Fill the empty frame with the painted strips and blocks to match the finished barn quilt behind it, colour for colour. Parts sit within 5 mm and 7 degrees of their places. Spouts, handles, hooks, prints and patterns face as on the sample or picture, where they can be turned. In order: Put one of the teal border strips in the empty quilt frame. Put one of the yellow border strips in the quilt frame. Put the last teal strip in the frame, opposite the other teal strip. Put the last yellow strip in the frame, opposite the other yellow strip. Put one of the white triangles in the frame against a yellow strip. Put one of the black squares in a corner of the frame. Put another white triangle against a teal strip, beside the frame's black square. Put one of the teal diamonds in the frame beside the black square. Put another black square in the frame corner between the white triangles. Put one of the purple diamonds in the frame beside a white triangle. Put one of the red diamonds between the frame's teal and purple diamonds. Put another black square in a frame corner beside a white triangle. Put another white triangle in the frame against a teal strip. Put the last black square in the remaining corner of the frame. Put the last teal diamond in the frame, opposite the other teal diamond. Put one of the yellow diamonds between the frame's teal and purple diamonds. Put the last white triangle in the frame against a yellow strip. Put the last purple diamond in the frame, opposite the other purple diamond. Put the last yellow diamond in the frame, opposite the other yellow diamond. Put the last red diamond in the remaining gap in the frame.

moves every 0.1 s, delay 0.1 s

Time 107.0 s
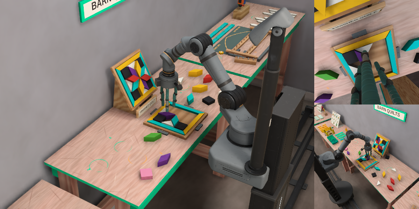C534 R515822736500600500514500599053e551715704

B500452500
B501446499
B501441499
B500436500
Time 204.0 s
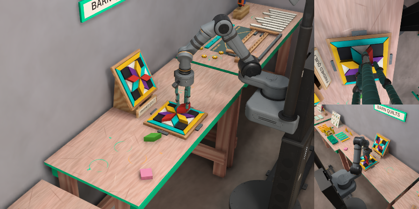C534 R536821738500600500599500512044e579707741

R500505500
R500505500
R500506500
R500506500
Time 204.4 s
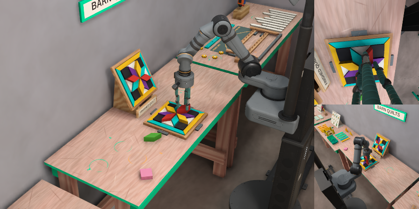C534 R536824738500600500599500512044e577708741

R500506500
R500505500
R500505500
R500505500
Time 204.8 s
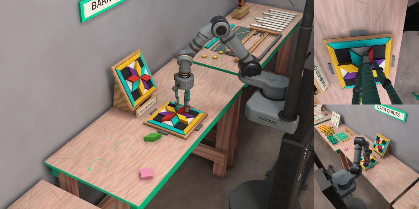C534 R536826738500600500599500512044e576710741

R500506500
R500506500
hold
R500500500
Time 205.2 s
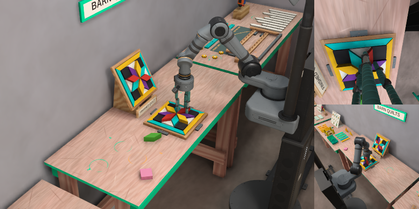C534 R536828738500600500599500512044e574711741

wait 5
R500500500500500500510
R500500500500500500507
hold
hold
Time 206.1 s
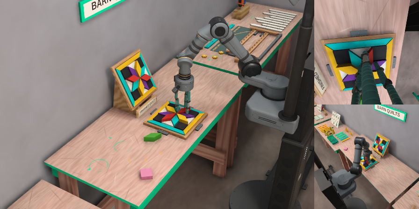C534 R536828738501600500599500512051e574711741

hold
hold
R500495500
R500489500
R500479500
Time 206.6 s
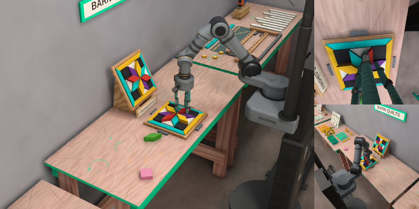C534 R536827738500600500599500512051e575710741

R501469500500500500540
R503460498500500500540
R507456496500500500540
R513458492500500500540
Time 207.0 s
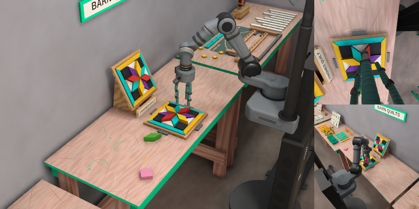C534 R537812737500600500599500512063e583705741

R517464489500500499533
R519474488
R517482490
R512490493
